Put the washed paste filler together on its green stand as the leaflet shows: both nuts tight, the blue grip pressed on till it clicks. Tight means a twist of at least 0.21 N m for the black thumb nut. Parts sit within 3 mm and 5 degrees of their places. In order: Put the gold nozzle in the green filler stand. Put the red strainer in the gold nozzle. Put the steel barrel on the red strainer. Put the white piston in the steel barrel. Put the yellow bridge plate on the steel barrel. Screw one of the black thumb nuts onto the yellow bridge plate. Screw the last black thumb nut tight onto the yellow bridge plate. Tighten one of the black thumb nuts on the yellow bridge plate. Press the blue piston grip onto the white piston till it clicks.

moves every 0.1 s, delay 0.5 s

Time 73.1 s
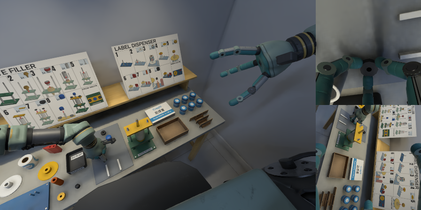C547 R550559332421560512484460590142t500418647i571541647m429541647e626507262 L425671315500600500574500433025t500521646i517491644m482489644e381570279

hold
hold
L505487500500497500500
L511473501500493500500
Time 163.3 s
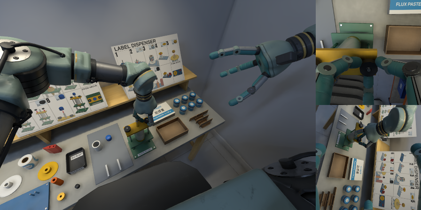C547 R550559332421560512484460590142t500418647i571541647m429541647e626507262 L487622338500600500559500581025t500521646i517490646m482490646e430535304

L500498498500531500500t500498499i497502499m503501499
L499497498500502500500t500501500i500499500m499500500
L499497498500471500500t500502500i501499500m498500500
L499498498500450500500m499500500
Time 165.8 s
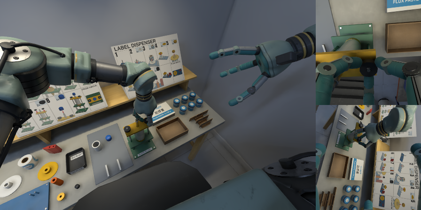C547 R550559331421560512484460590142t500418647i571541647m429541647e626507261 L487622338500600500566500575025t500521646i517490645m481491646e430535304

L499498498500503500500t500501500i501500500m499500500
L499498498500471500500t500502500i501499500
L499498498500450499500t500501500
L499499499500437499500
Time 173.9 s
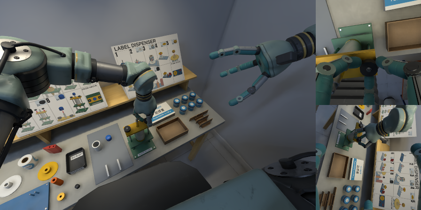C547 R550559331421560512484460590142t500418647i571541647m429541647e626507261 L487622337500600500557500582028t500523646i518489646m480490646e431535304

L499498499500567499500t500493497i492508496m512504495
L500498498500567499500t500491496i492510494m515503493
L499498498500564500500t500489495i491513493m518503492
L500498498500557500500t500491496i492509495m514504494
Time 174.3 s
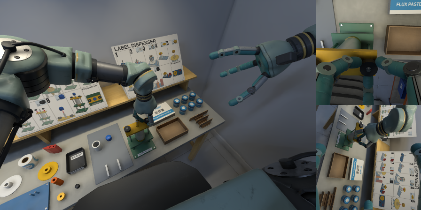C547 R550559332421560512484460590142t500418647i571541647m429541647e626507262 L487622338500600500558500581025t500521646i517489645m482490646e431535304

Lt500497499i498505499m504499499
L499499499500498500500t500501500i502502500m498496501
Lt500503500i503502500m497495501
L499499498t500504500i505501500m497495501
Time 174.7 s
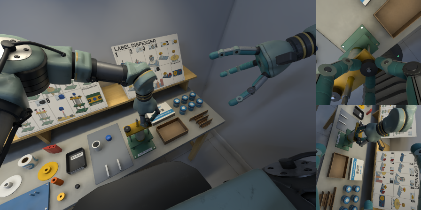C547 R550559332421560512484460590142t500418647i571541647m429541647e626507262 L487622338500600500599500516024t500521646i514487645m481494645e431534304

Li504501500
hold
Lt500501501i504504502m502497501
L499498499t500498501i501505501m504498500
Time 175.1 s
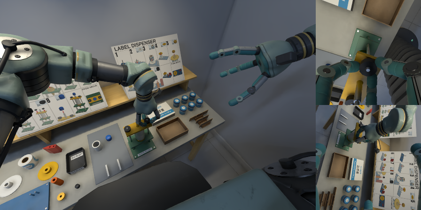C547 R550559332421560512484460590142t500418647i571541647m429541647e626507262 L487622338500600499599500486027t500522646i513483645m480495645e432534304

L499497499t500503501i505501501m498495501
Li505499500m496496500
Lm496497500
L500498499
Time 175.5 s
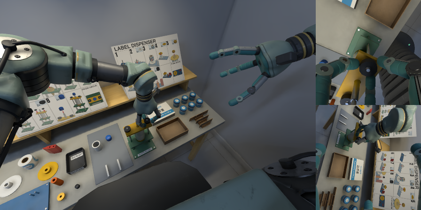C547 R550559332421560512484460590142t500418647i571541647m429541647e626507262 L487622337500600499600500492032t500525645i518485645m478492646e432534304

hold
L500498499501488500500
L499499498501471500500
L499499498501457500500
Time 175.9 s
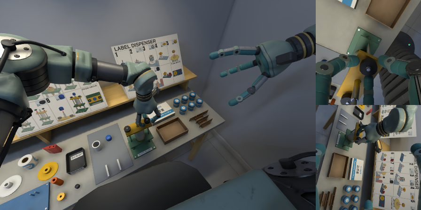C547 R550559332421560512484460590142t500418647i571541647m429541647e626507262 L487622337500600499600500492037t500527647i523487646m477487647e432534304

L499499498500451499500
L499498498500449499500
L499499498500448500500
L499499498500448500500
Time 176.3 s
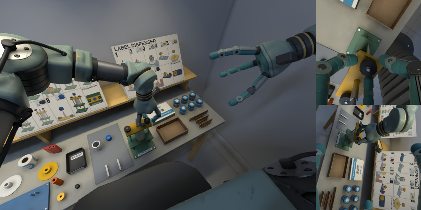C547 R550559331421560512484460590142t500418647i571541647m429541647e626507262 L487622338500600500600500499040t500528647i525486646m476486646e432534304

L500499498500449500500
L500498499500461500500
L500499499500478500500
L499499499
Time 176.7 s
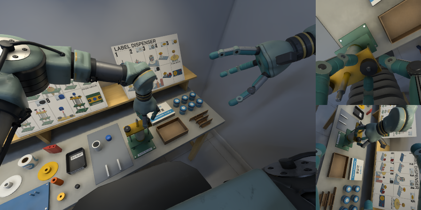C547 R550559332421560512484460590142t500418647i571541647m429541647e626507262 L487622338500600500584500554040t500528647i525486646m476486646e431534304

hold
hold
L499499498501507500500t500495500i496502500m504502500
L499499498501512500500t500491500i492504500m507504500
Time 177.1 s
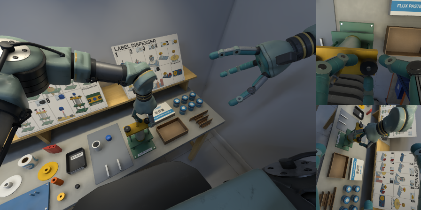C547 R550559331421560512484460590142t500418647i571541647m429541647e626507262 L487622337500600500544500590040t500528647i525486646m476486646e431535304

L499499499500512500500t500496500i497501500m503501500
Lt500492497i490505496m510506496
Lt500485492i481511489m519511489
L499499498500501500500t500482491i478513487m523513487
L499498498501506500500i481511489m521512488
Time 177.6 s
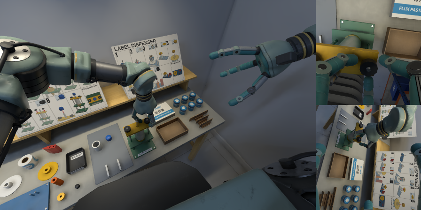C547 R550559331421560512484460590142t500418647i571541647m429541647e626507262 L487622337500600500543500590039t500527647i524486646m476486646e430535304

L499498498501512500500
L499498498500516500500
L500498498500517500500
L500498498500517500500t500481491i480514487m524511486
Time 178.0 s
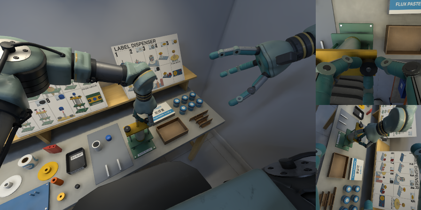C547 R550559331421560512484460590142t500418647i571541647m429541647e626507262 L487622338500600500552500586025t500520646i517490645m482490645e431535304

L500498498500518500500t500479489i478516485m528512483
L500498498500518500500t500477487i476519482m531513480
L500498498500518500500i477520482m532512480
L500498497500514500500i479521482m533510479
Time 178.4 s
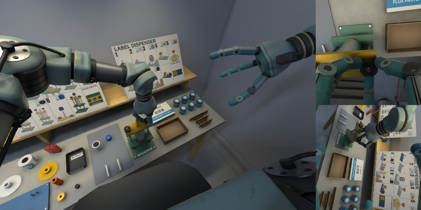C547 R550559331421560512484460590142t500418647i571541647m429541647e626507261 L486622338500600500561500579023t500520645i515490644m482491645e430535304

L500498497500511500500
L500498497500508500500
L499498498500498500500i480522482m533509479
hold
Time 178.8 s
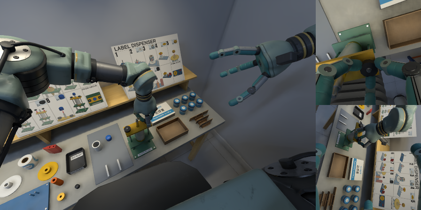C547 R550559331421560512484460590142t500418647i571541647m429541647e626507261 L487622338500600500576500565023t500520645i513488644m480494645e431535304

Li480523482m534508479
hold
hold
L500498498t499479489i481522484m532507482
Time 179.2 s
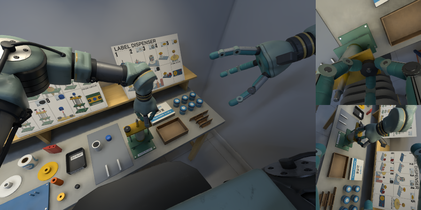C547 R550559331421560512484460590142t500418647i571541647m429541647e626507261 L487622338500600500584500554023t500520645i513488644m480494645e431534304

L500497498t500485493i484513490m522509489
Lt500495498i495506497m509502497
Lt500501500i501500500m499500500
Lt500502500i502500500m499499500
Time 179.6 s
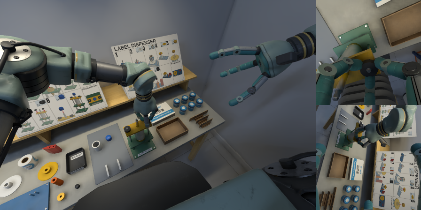C547 R550559331421560512484460590142t500418647i571541647m429541647e626507261 L486622338500600500582500558023t500520645i514489644m481493645e431535304

Lt500503500i502499500m498498500
Lt500503499i502499499m498498499
hold
Lt500501500
Li501500500
Lt500501501i504500501m499498501
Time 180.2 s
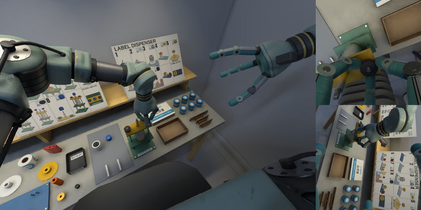C547 R550559331421560512484460590142t500418647i571541647m429541647e626507261 L487622338500600500582500557028t500522646i516487645m479492646e431534304

L499499498t500502501i505500502m499497501
Lt500503501i505500502m499496502
Lm499497501
Li502500501
L499499498500498500500
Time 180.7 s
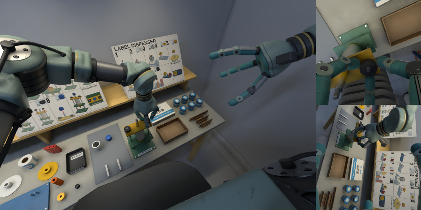C547 R550559332421560512484460590142t500418647i571541647m429541647e626507262 L487622338500600500582500557032t500525645i518486644m477490645e431534304

L499499499500485500500
L499499499500471500500i501500500
L499498499501460500500
L500498498501459500500
L500498498500470500500
